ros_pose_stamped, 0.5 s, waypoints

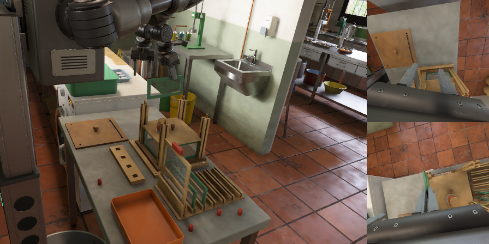R 553 71 348, 39 -3 -92, -7 -100 0, 5. L 489 258 305, 0 0 -100, 91 -42 0, 52. Base. Camera -183 -975 762, 56 70 -45, 81 -57 12
right_pose: {position: {x: 0.5533, y: 0.0713, z: 0.3478}, orientation: {x: 0.980, y: -0.034, z: 0.198, w: 0.006}}
right_gripper: {position: 0.0049}
left_pose: {position: {x: 0.4890, y: 0.2576, z: 0.3053}, orientation: {x: -0.844, y: -0.537, z: 0.001, w: 0.002}}
left_gripper: {position: 0.0517}
base: {forward: 0.0000, left: 0.0000, turn_left: 0.000}

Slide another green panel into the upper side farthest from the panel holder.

right_pose: {position: {x: 0.5525, y: 0.0714, z: 0.3217}, orientation: {x: 0.979, y: -0.034, z: 0.199, w: 0.010}}
right_gripper: {position: 0.0000}
left_pose: {position: {x: 0.4889, y: 0.2570, z: 0.3055}, orientation: {x: -0.844, y: -0.537, z: 0.001, w: 0.002}}
base: {forward: -0.0001, left: 0.0000, turn_left: 0.000}
